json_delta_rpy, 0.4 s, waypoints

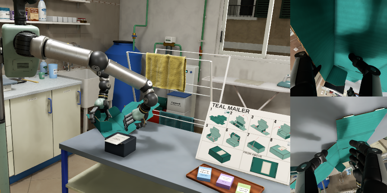R 598 -345 61, -18 55 -82, -97 2 23, 57, tips 0 -38 145, 23 36 147, 0 36 147, -23 37 146. L 467 -132 30, -25 -35 -90, 96 -1 -27, 53, tips 0 36 144, 23 -36 146, 0 -35 146, -23 -37 147. Base. Camera -34 -1772 639, 43 87 -25, 90 -43 5

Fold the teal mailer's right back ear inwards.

{"right": {"position": {"x": 16.2, "y": -3.3, "z": -4.0}, "rotation": {"roll": 0.2, "pitch": -0.1, "yaw": -0.2}, "thumb": {"thumb_x": 0.0, "thumb_y": -0.8, "thumb_z": -0.1}, "index": {"index_x": 0.0, "index_y": 0.3, "index_z": 0.0}, "middle": {"middle_x": 0.0, "middle_y": 0.3, "middle_z": -0.3}, "ring": {"ring_x": 0.0, "ring_y": 0.3, "ring_z": -0.1}}, "left": {"position": {"x": -3.6, "y": 5.3, "z": -17.8}, "rotation": {"roll": 0.5, "pitch": 2.2, "yaw": 0.0}, "grip": 0.56, "thumb": {"thumb_x": 0.0, "thumb_y": 17.6, "thumb_z": 2.0}, "index": {"index_x": 0.0, "index_y": -0.1, "index_z": 0.1}, "middle": {"middle_x": 0.0, "middle_y": -0.4, "middle_z": 0.0}, "ring": {"ring_x": 0.0, "ring_y": 7.0, "ring_z": -1.0}}, "base": {"forward": 0.1, "left": 0.0, "turn_left": 0.0}}
